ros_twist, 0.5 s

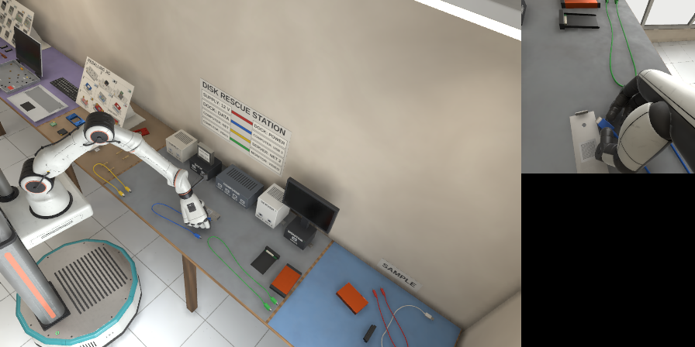R 600 -398 5, 43 3 -90, -40 -89 -23, 3, tips 24 49 154, 26 85 157, 9 62 106, -14 57 94, -30 56 85. Base. Camera -83 -1258 1550, 52 44 -73, 72 -69 11

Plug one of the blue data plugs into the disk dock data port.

twist: {linear: {x: 0.002, y: 0.002, z: -0.014}, angular: {x: -0.37, y: 0.16, z: 0.03}}
gripper: {position: 0.000}
thumb: {thumb_x: 0.000, thumb_y: 0.006, thumb_z: -0.003}
index: {index_x: 0.000, index_y: -0.008, index_z: -0.003}
middle: {middle_x: 0.000, middle_y: 0.000, middle_z: -0.009}
ring: {ring_x: 0.000, ring_y: 0.001, ring_z: -0.007}
little: {little_x: 0.001, little_y: 0.000, little_z: -0.004}
cmd_vel: {linear: {x: 0.000, y: 0.000}, angular: {z: 0.000}}
